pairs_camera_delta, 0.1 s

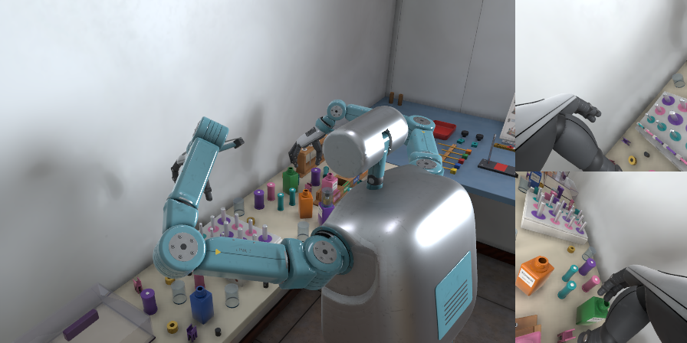R 179 -32 1718, 2 87 50, -100 7 -7, 64, tips 15 7 124, 21 86 126, 4 86 125. L -166 44 1238, 2 86 50, 71 34 -62, 96, tips 15 12 123, 21 -106 124, 4 -106 125. Base. Camera 1784, -2 -86 -50

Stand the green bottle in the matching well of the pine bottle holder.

R: position x=-27 y=-5 z=+13 rotation rx=+0.0 ry=-14.1 rz=-8.6 grip=+1 thumb thumb_x=+0 thumb_y=+0 thumb_z=+0 index index_x=+0 index_y=+0 index_z=+0 middle middle_x=+0 middle_y=+0 middle_z=+0 | L: position x=+0 y=+0 z=+0 rotation rx=+0.0 ry=+0.0 rz=+0.0
